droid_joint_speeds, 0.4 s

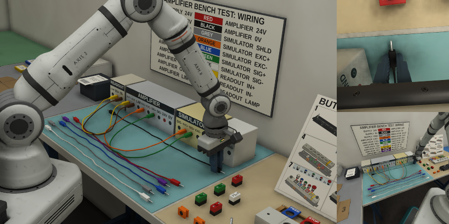R joints 48 43 104 6 26 65, 444 -407 16, 12 -6 -99, -87 47 -13, 11. Torso joints 539. Base. Camera -719 -658 700, 86 31 -40, 35 -94 4

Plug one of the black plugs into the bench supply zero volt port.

[0.00, -0.05, 0.01, -0.01, 0.03, 0.01, 1.00, 0.000, 0.000, 0.000, 0.000]
